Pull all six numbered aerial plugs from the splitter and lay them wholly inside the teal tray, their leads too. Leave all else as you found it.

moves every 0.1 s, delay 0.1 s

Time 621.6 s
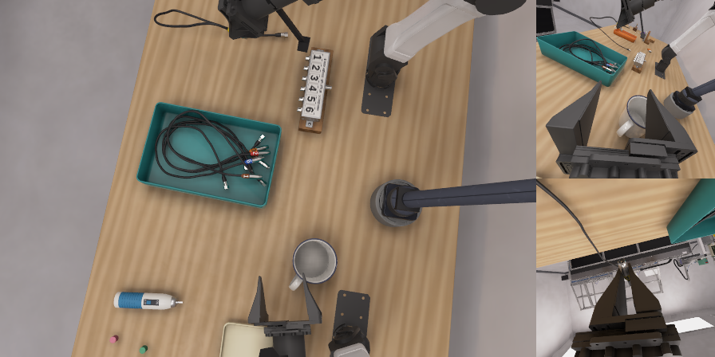C581 R479672352421561501492491401010 L504671234493516598598482510075

R528432434473487506500
R533435429473487506500
R536437427473488506500
R535438430473489506500
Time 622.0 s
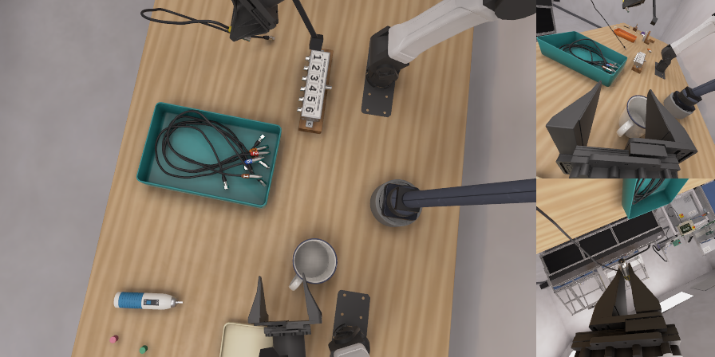C581 R483649336415548479507471405010 L504671234493516598598482510075

R532438434474490506500
R528436437474491506500
R525432438475491506500
R520428444477493506500
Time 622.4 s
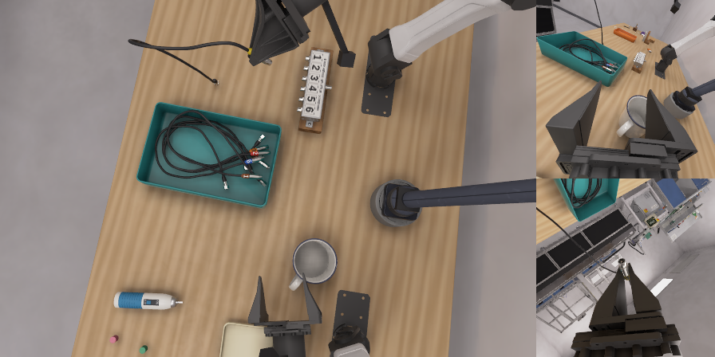C581 R493630315416533457524451416010 L504671234493516598598482510075

R515423452479494506500
R509419464482495506500
R505419474484496504500
R506431481487496500500
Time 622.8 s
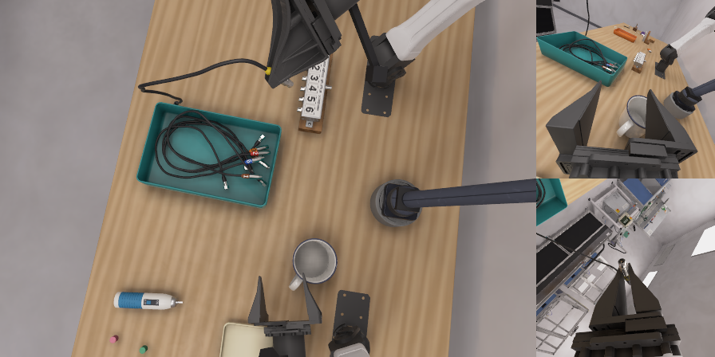C581 R500611299420519443536439429010 L504671234493516598598482510075

R513452483488495494500
R526486483488495486500
R538517481488495478500
R544541480488495471500
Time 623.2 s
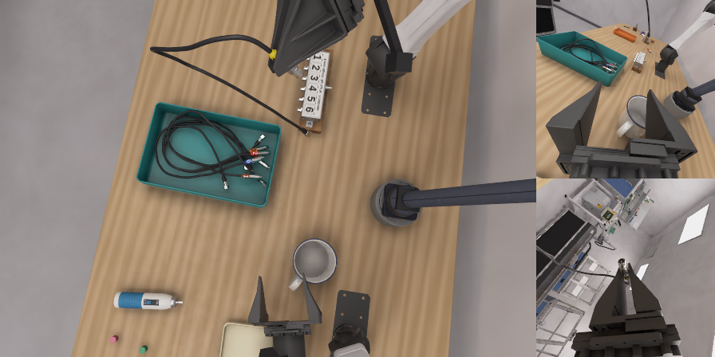C581 R502588293423507437542432441010 L504671234493516598598482510075

R540555481490497468500
R518566486497499468500
R493574493506501471500
R469577501515501476500
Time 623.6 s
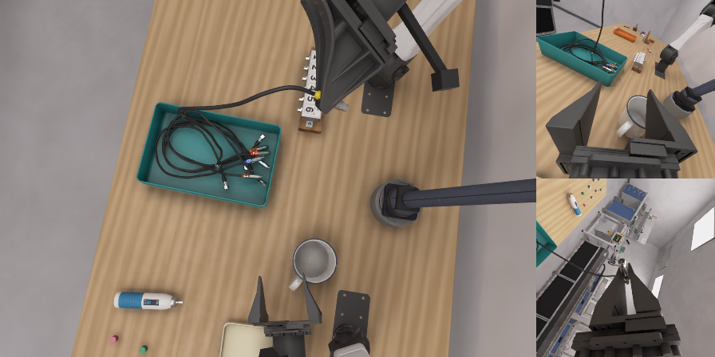C581 R515601285432521429526417451010 L504671234493516598598482510075

R457578505522499480500
R457582506527495481500
R463586505531492481500
R478589500532490479500
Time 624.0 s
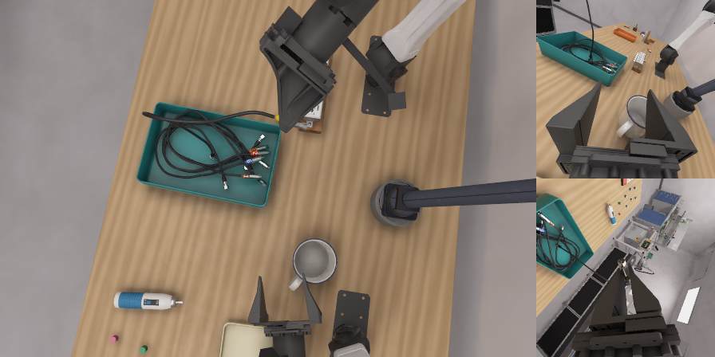C581 R503623286437547438505423437010 L504671234493516598598482510075

R493591497532489477500
R505593499533490476500
R511593504533490476500
R506591516534489479500
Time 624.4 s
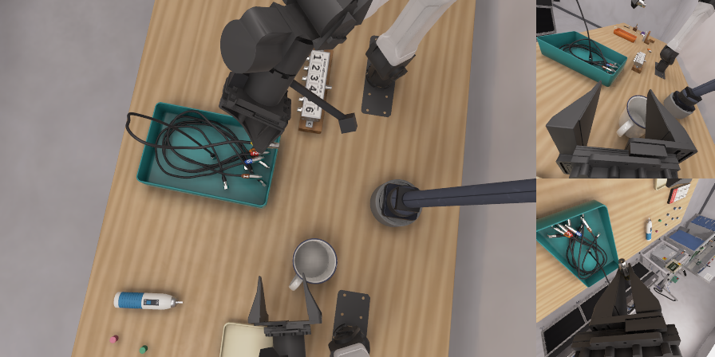C581 R496646283453572449498441419010 L504671234493516598598482510075

R497588527533487484500
R487580537530485489500
R480572542526483494500
R480565537521485497500
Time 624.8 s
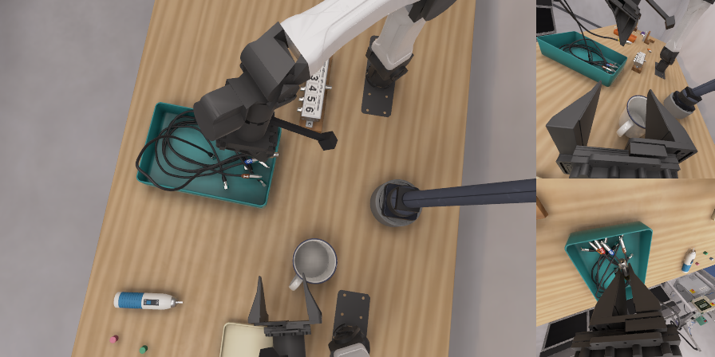C581 R496676287477594474498473404010 L504671234493516598598482510075

R483559527516487499500
R487549515511491501500
R490538508507494502500
R492524503
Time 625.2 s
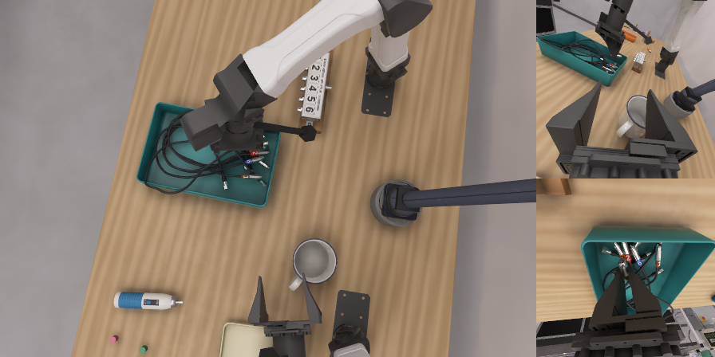C581 R492693296484598489507490401010 L504671234493516598598482510075

hold
hold
R496503500501499502500
hold
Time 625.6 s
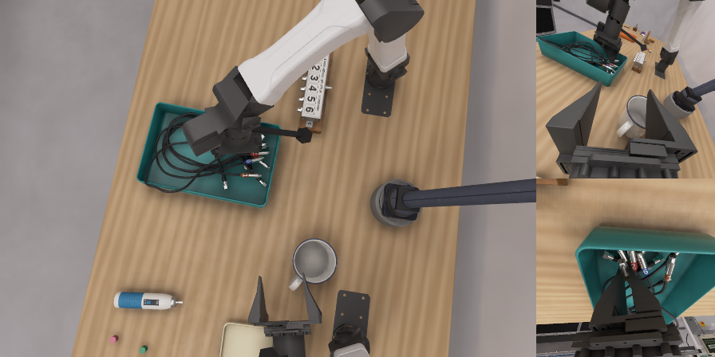C581 R491701297484598492511494401010 L504671234493516598598482510075

hold
hold
hold
R498502501
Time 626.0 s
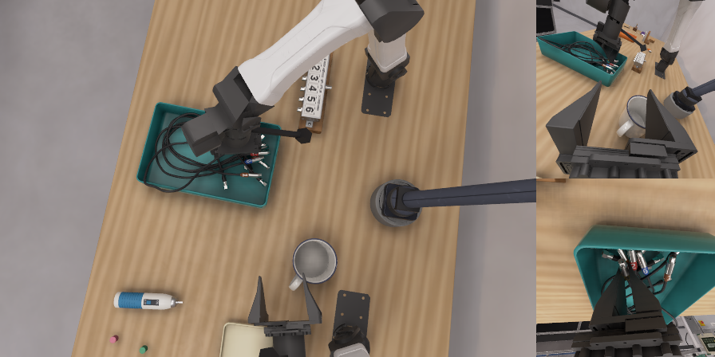C581 R491701296483598492511494401010 L504671234493516598598482510075

hold
hold
hold
hold
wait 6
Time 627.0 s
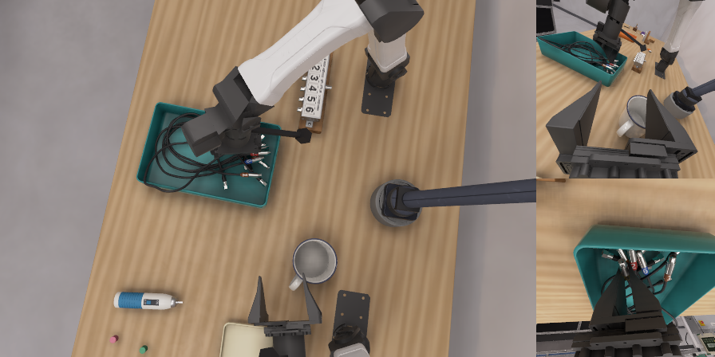C581 R490701297483598492511494401010 L504671234493516598598482510075

hold
hold
hold
hold
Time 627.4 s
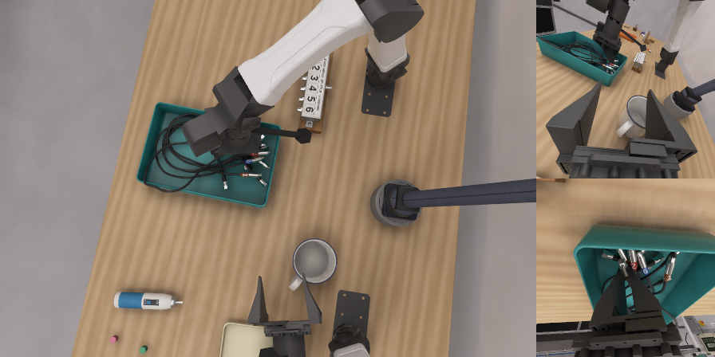C581 R490701297483598492511494401010 L504671234493516598598482510075

hold
hold
hold
hold
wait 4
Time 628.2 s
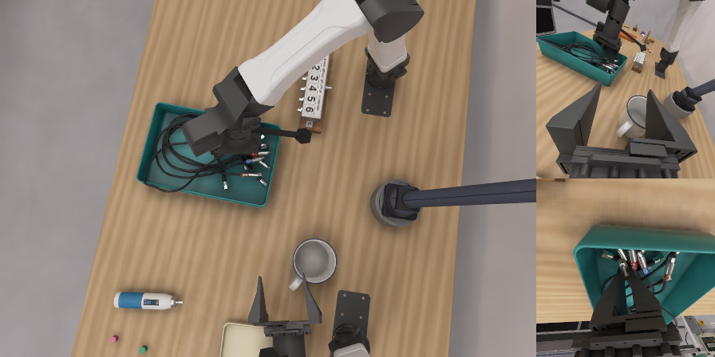C581 R490701297483598492511494401010 L504671234493516598598482510075

hold
hold
hold
hold
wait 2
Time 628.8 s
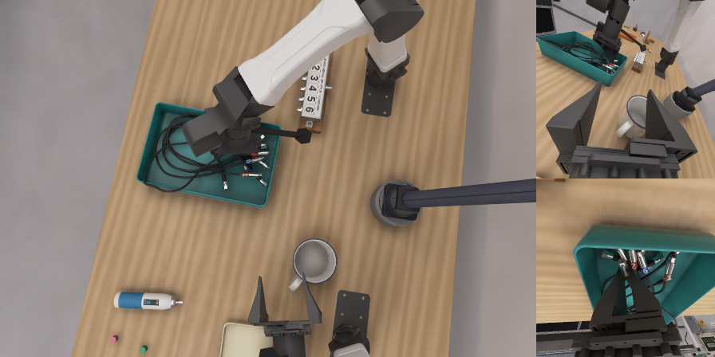C581 R490701296483598492511494401010 L504671234493516598598482510075

hold
hold
hold
R498496501500500502500
